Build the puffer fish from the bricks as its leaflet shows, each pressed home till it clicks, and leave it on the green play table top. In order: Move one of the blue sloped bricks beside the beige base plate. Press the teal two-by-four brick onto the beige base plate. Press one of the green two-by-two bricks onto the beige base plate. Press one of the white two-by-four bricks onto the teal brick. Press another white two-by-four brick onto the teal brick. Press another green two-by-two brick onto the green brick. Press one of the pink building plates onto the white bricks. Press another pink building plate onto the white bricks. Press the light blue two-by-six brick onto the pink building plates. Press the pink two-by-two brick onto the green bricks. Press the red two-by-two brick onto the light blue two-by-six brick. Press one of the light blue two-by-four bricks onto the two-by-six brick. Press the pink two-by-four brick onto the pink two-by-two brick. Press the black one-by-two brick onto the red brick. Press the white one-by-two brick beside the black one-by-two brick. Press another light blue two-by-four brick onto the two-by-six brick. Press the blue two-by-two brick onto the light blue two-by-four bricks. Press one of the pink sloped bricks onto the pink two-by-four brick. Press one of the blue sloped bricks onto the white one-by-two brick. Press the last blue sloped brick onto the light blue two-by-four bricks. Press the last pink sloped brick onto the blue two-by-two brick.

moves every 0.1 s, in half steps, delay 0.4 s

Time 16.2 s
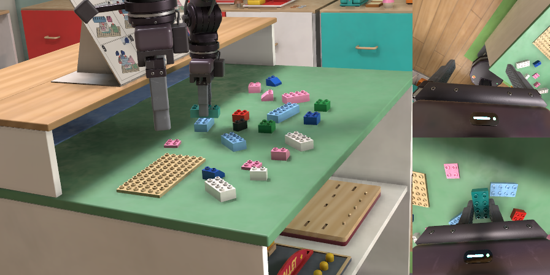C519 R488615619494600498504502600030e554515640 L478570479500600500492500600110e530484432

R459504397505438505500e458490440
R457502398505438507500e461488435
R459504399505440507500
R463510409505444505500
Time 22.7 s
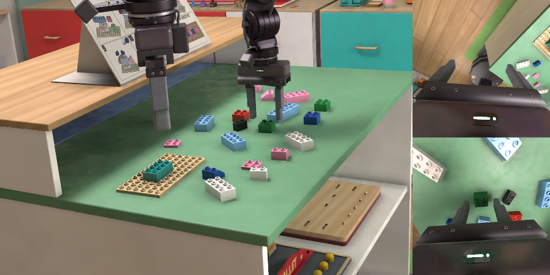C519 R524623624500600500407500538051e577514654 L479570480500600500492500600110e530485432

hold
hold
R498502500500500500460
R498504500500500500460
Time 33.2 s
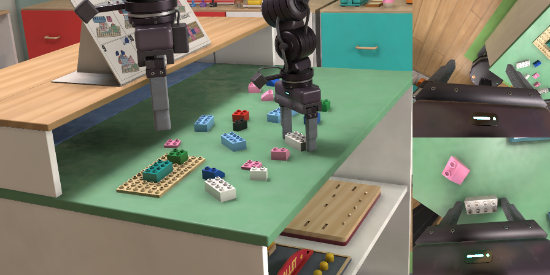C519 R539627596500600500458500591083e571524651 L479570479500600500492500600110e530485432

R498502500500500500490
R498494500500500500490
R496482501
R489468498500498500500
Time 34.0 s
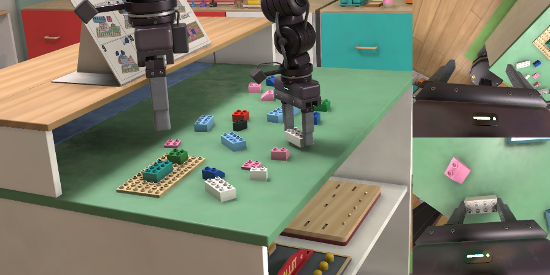C519 R538623596500600500458500591063e572522652 L479570480500600500492500600110e530485432

R411492466496476503500
R405496463497474505500
R405496465497474505500
R405496465497476505500
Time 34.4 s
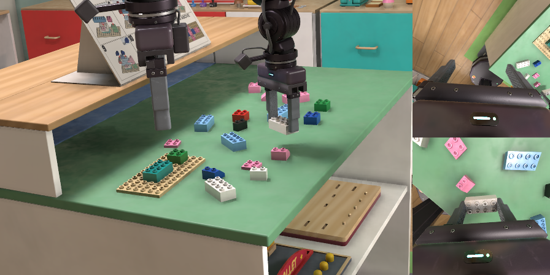C519 R526615591500600498447502585062e564518647 L479570479500600500492500600110e530485432

R405496463497476505500
R405498463497474505500e453490445
R405498465497474505500e454488441
R405496467497476505500e462492439
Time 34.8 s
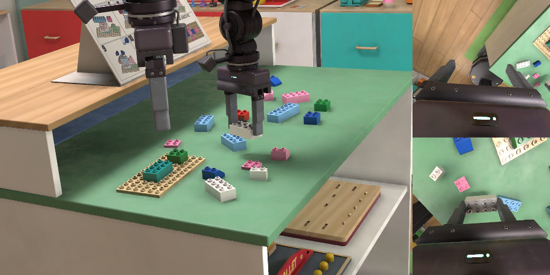C519 R505614583498600495431502573062e551518637 L478570479500600500492500600110e530485432

R407498464495476505500e461498435
R416506469497478505500e469500434
R429514475499482504500
R449524484499488504500
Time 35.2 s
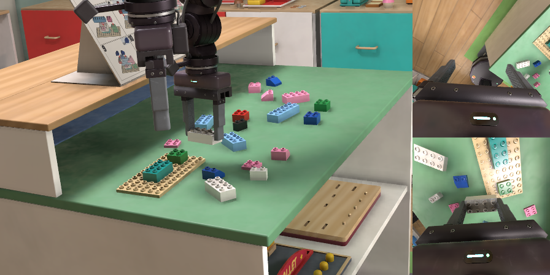C519 R484612574496600491418502558062e540517622 L478570479500600500492500600110e530485432

R468530493498494502500
R484530499
R494522501
R498514502
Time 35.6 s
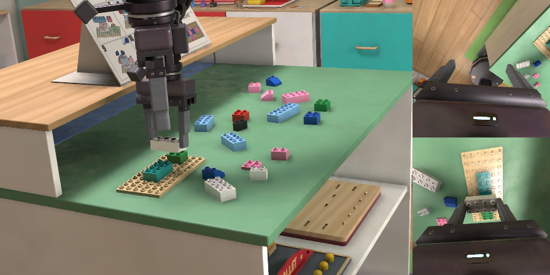C519 R469614568495599489411501545062e534519606 L478570479500600500492500600110e530485432

hold
hold
hold
R496506503500498500500
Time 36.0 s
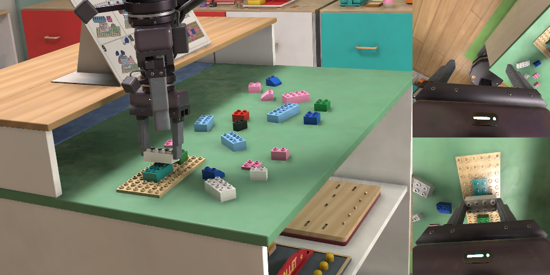C519 R468619568495599488410500545062e533522603 L478570479500600500492500600110e530485432

R496508503
hold
R498506500
R498506498502500500500
R495506495504500497500
R495508497506500497500
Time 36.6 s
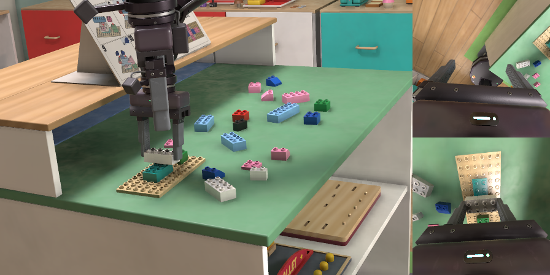C519 R468619568494599488410500544062e533522603 L479570479500600500492499600110e530485432

R496510501509500494500
R496510503513500492500
R496510503515500493500
R496518503510500496500
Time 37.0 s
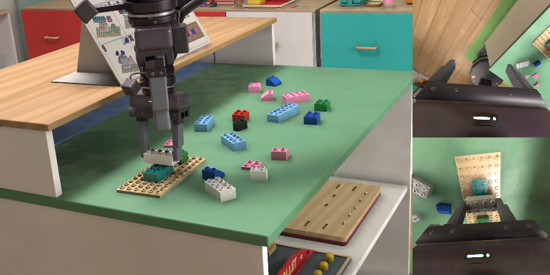C519 R468619567495599491410500544062e532522600 L478570479500600500492500600110e530485432

R496524503
R496524503
hold
hold
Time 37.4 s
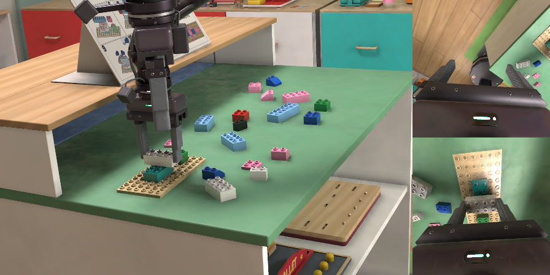C519 R468620567500600500410500544062e531524590 L479570479500600501492499600110e530485432

R496514503500500498510
R496506503
R496506503500500500500
hold
R496502503
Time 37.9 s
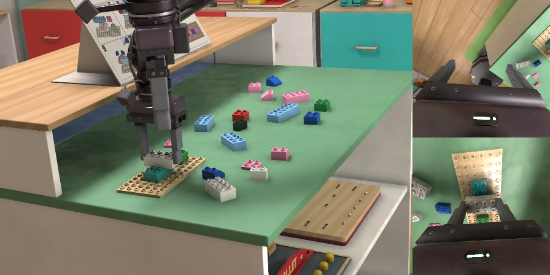C519 R468620567500600500410500544062e531524589 L479570479500600500492499600110e530485432

hold
R494494501
R496484501
R496468501
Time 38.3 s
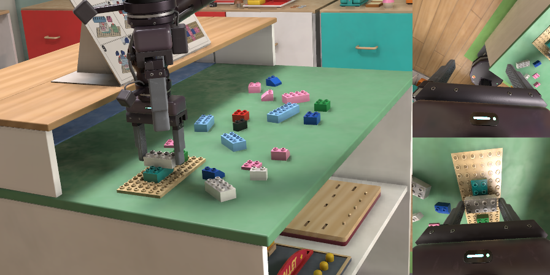C519 R468620567500600500410500544072e531524590 L478570479500600500492500600110e530485432

R500456500500502500511
R510458488500510500500
R522470476500518498500
R538492461500528498500
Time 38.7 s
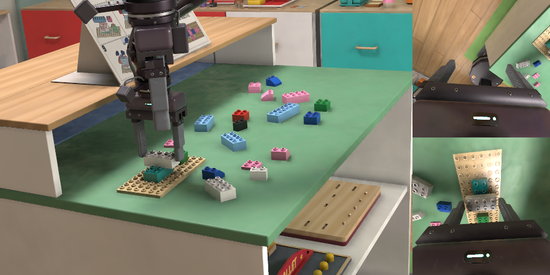C519 R468617567500600500410500544072e531521592 L478570479500600501492499600110e530485432

R549514452500536500500e504490528
R558526444500540500500e503494518
R561530441500542500500e502512512
R561534441500542498500e505524507
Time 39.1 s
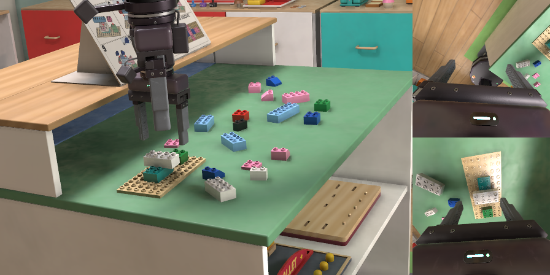C519 R472608563500600500415500553083e531517597 L479570479500600500492500600110e530485432

R556534446498540498500e500516498
R546534456498532500500e499506494
R531532469500524500500e501510494
R517526483500514498500e501512496
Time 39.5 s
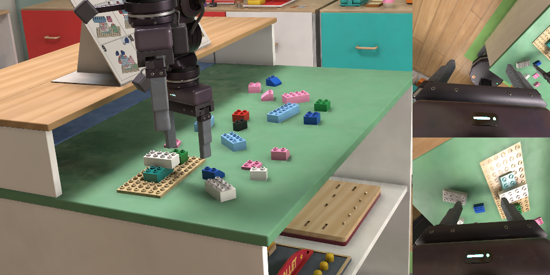C519 R487614548500600501439499579083e532519599 L479570479500600500492499600110e530485432

R507520495e502506502
hold
R498506500500500500500
hold
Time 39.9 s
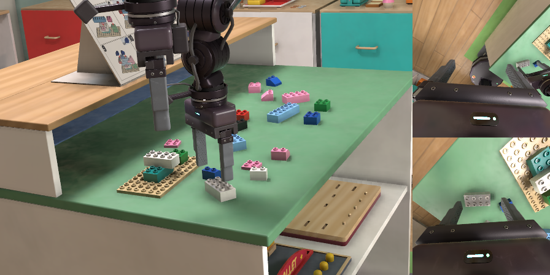C519 R495620541500600500454500589083e532522596 L479570479500600500492499600110e530485432

hold
R498522502
R498536502
R498534502
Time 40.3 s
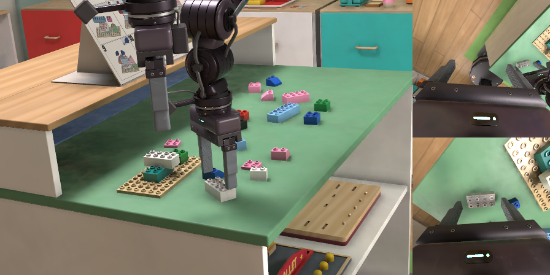C519 R496621540500600500455500589083e532523596 L478570479500600500492500600110e530485432

R498522502500502500460
R498514502500502500460
R498506500500500500460
hold
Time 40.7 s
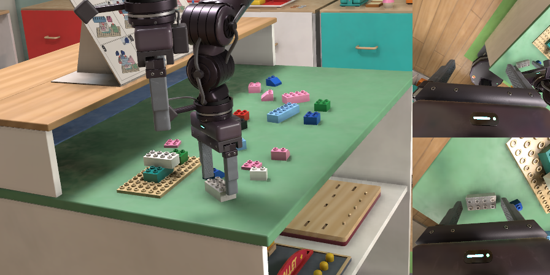C519 R496625540500600500455500589083e532526595 L478570479500600500492500600110e530485432

hold
R496504503498500500460
R496504503498500500460
R498504502500500500490
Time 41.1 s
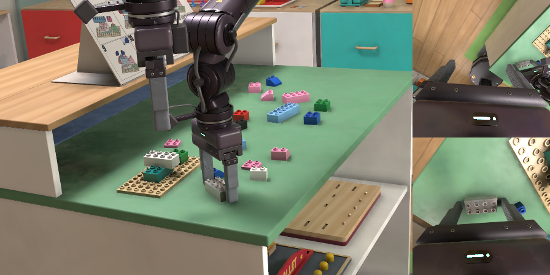C519 R496627540500600500456500590081e532526594 L478570479500600500492500600110e530485432

R498502500500500500490
R496494501500500500490
R495484505500498500500
R484472511500492498500
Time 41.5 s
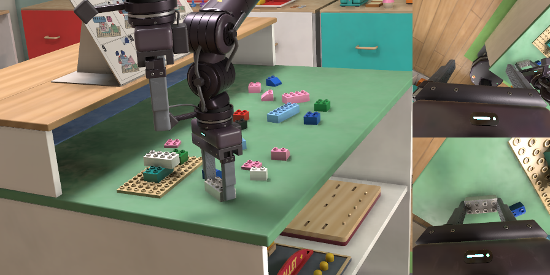C519 R496627540500600500456500590063e532526595 L479570479500600500492499600110e530485432

R470462517500484498500
R452458528500474500500
R435460539500464500500
R426462544500458498500e494458487
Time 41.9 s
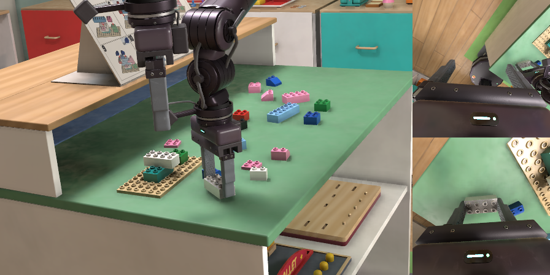C519 R495624541500600500454500589063e532524596 L478570479500600500492499600110e530485432

R423466547500454500500e497460480
R422474545500456502500e498474474 Le507502491
R428486542500460500500
R443506534500468500500
